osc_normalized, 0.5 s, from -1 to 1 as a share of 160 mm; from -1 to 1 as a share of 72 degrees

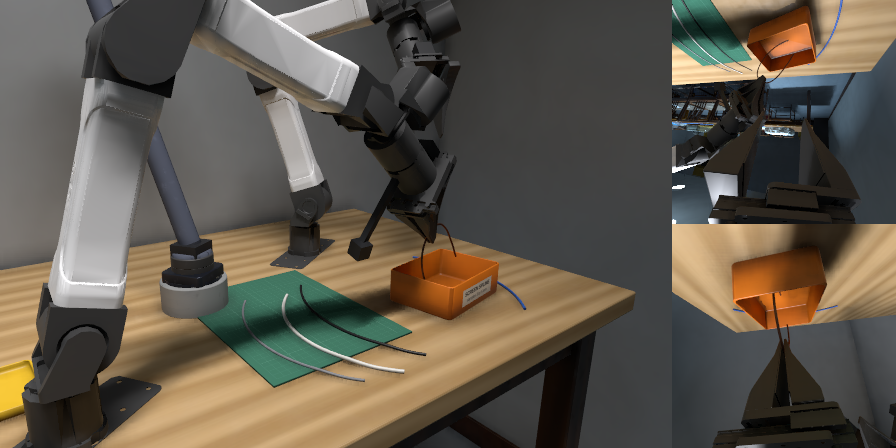R 339 107 115, 31 69 -66, -92 39 -2, 2. L 302 256 255, 41 -55 -73, 83 55 6, 49. Camera 434 -605 324, -31 91 -26, 95 32 1

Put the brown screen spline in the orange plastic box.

[-0.061, 0.140, -0.379, -0.104, 0.051, 0.009, 0.96, 0.000, 0.000, 0.000, 0.000, 0.000, 0.000, -0.32]
